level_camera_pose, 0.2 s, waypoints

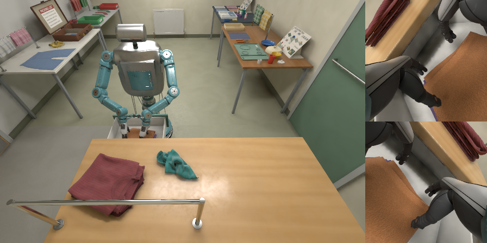R -470 1090 886, 0 99 14, -1 14 -99, 83, tips 15 -2 125, 21 96 126, 4 96 125. L -320 1091 863, 4 99 13, 28 -14 95, 83, tips 15 2 125, 21 -96 126, 4 -95 126. Base. Camera 1793, 0 72 70, 100 1 0
R383772471500599514499514401083t500500500i500500500m500500500 L420773466504599513528486595083t500500500i500500500m500500500 B500500500

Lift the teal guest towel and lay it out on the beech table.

R383771472499600499499499400088t501497500i500502500m500502500 L420771466500600499529501596088t500503500i500498500m500498500
